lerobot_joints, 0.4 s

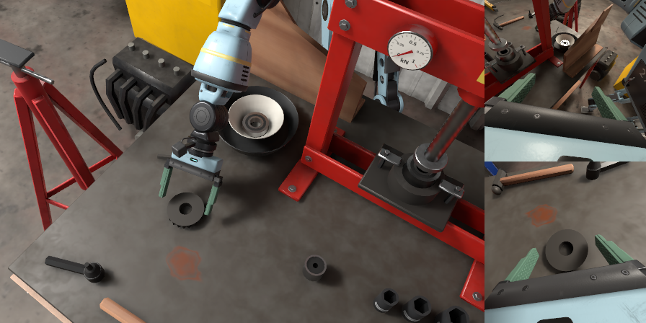R joints -44 130 -1 59 -101 0 80, 595 -732 43, 61 -40 -68, -55 -84 0, 110. L joints 94 29 -40 110 -75 80 -28, 436 20 326, -9 -82 -57, -98 19 -11, 110. Torso joints 423. Camera 1072 -698 947, -52 11 -84, 18 98 1
{"right_j1.pos": -44.2, "right_j2.pos": 130.4, "right_j3.pos": -1.0, "right_j4.pos": 58.8, "right_j5.pos": -100.6, "right_j6.pos": -0.5, "right_j7.pos": 80.0, "right_grip.pos": 100, "left_j1.pos": 94.1, "left_j2.pos": 29.2, "left_j3.pos": -40.3, "left_j4.pos": 109.8, "left_j5.pos": -74.9, "left_j6.pos": 80.3, "left_j7.pos": -27.6, "left_grip.pos": 100, "t1.pos": 422.6}

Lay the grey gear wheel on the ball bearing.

{"right_j1.pos": -50.4, "right_j2.pos": 135.4, "right_j3.pos": -6.6, "right_j4.pos": 53.6, "right_j5.pos": -96.2, "right_j6.pos": -6.1, "right_j7.pos": 85.8, "right_grip.pos": 100, "left_j1.pos": 94.3, "left_j2.pos": 29.1, "left_j3.pos": -40.2, "left_j4.pos": 109.8, "left_j5.pos": -74.8, "left_j6.pos": 80.4, "left_j7.pos": -27.5, "left_grip.pos": 100, "t1.pos": 421.2}
